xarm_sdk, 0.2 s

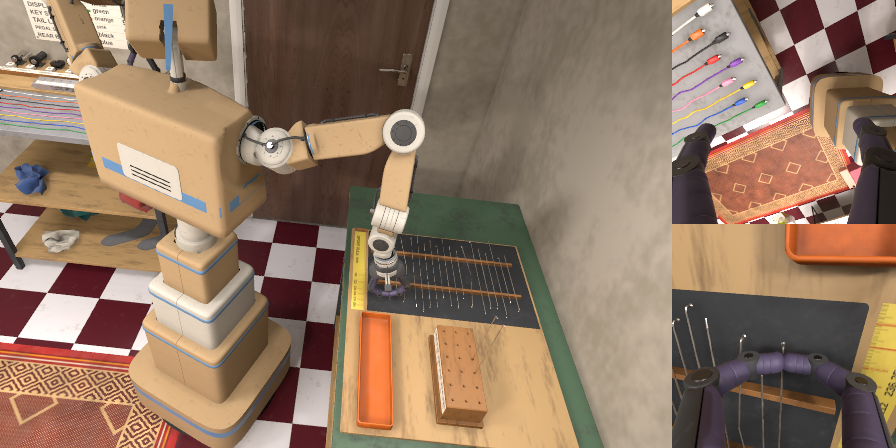R 93 -610 18, 10 -21 -97, -39 89 -23, 0, tips 0 -7 129, 0 5 130. L 349 468 245, 0 0 -100, -1 -100 0, 126, tips 0 75 146, 0 -74 147. Base. Camera -744 -770 1030, 68 28 -68, 46 -88 9
right.set_servo_cartesian([93.5, -610.0, 17.6, -166.7, 0.2, -156.4])
right.set_gripper_position(0)
right.move_thumb(0.0, -7.1, 129.2)
right.move_index(0.0, 5.2, 129.9)
left.set_servo_cartesian([349.1, 467.6, 245.2, -180.0, 0.0, -0.4])
left.set_gripper_position(850)
left.move_thumb(0.0, 74.5, 146.0)
left.move_index(0.0, -74.1, 146.5)
base.move(0.0, 0.0, 0.0)

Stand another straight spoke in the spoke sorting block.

right.set_servo_cartesian([92.0, -607.1, 30.4, -171.9, 0.1, -156.3])
right.set_gripper_position(3)
right.move_thumb(0.0, -2.8, 127.3)
right.move_index(0.0, -2.2, 126.0)
left.set_servo_cartesian([349.0, 467.5, 245.2, -180.0, -0.1, -0.4])
base.move(0.0, 0.1, 0.0)
